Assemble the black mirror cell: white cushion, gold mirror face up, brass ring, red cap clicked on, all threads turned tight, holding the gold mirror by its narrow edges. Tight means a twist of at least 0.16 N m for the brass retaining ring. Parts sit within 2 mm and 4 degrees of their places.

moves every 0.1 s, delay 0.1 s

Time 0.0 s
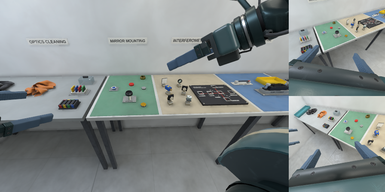C535 R528526332438559552568508573110e617546301 L430549312534547581584524451110e386585232

hold
R500497500e500497500 L500497500
R500490500e500490500 L500491500e500490500
R500484500e500484500 L500484500e500484500
R500483500e500483501 L500483500e500483499
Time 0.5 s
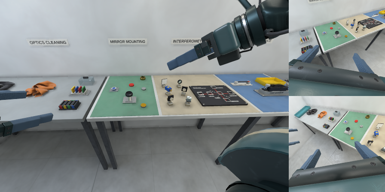C535 R526526329438559552568508573110e615546297 L427548309534547581584524451110e383585229

R500488500e499488501 L500488500e501488499
hold
hold
R500500500
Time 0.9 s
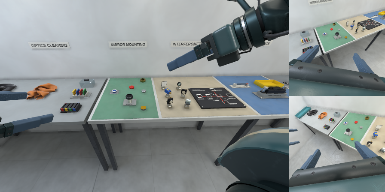C535 R526527330437559551568508573110e615547300 L427550309533547581584524452110e385586229

hold
hold
B501500500
B507502500
B517505500
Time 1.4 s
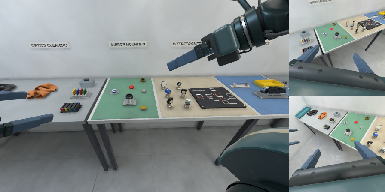C535 R526527330437559551567508573110e615546300 L427549309533547582584524452110e385586229

B528507500
B537510501
B545512501
B552514500
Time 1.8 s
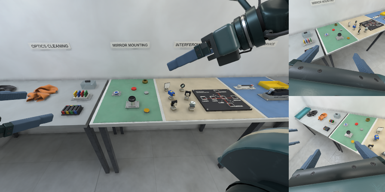C535 R519526332438559551568508573110e608546301 L421549312534547581584524451110e377585232

B558515500
B563517501
B566517501
B566518501
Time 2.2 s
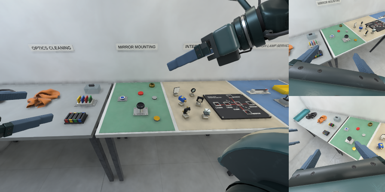C536 R524526333437559551567508573110e613546302 L425548312533547582584524452110e382585232

B566518501
B564517501
B560516500
B555514500
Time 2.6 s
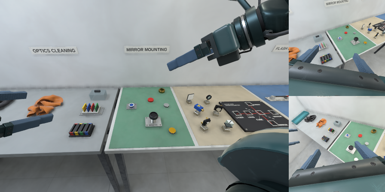C535 R523525333438559551568508573110e612545302 L424548312534547581584524451110e381584233

B549513500
B542511501
B533509501
B523506500
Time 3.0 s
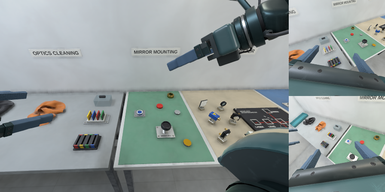C536 R524527332437559550567508574110e614546302 L426549310533547582585523452110e384586229

B513504500
hold
hold
hold
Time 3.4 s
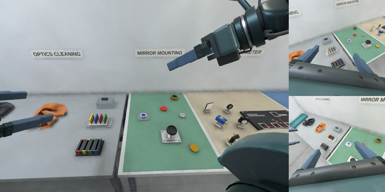C536 R525528328438559551568508573110e614547297 L426550308534547581584523451110e383586228

hold
hold
hold
hold
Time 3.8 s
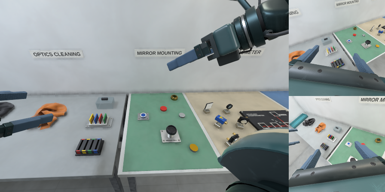C535 R530528331438559551568508573110e619547301 L431550311534547581584524451110e388586231

R498506505500500500460
R495514512500500500460
R493522519500501500460
R491528524501501500460
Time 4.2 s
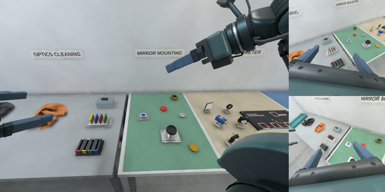C535 R528531335438559551568508573095e617550303 L431550311534547581584524451110e388586231

R489534527501502500467
R487539529501502499500
R487542528501502499500
R487543527501502500500
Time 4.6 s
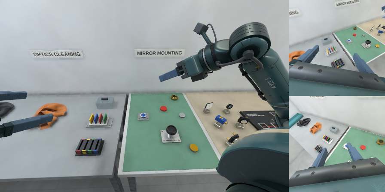C535 R523547347439559553570507571059e613562305 L431550311534547581584524451110e388586231

R487544526502503500500
R487545524502503499500
R488546522
R488546521501502499500
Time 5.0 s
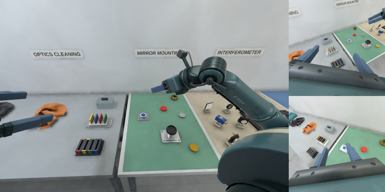C535 R518566358442558557572505569058e610573304 L431550311534547581584524451110e388586231

R488547520502503499500
R487547518502503500500
R487548518501502500500
R488548518501502499500
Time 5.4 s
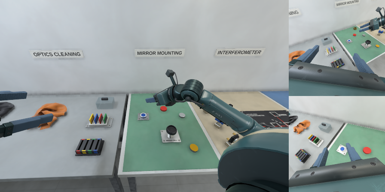C536 R508587363444558560574503567058e600584298 L426550308534547581584524451110e383586228

R488546517501502499500
R489545516501502500500
R490541514501502500500
R491536512
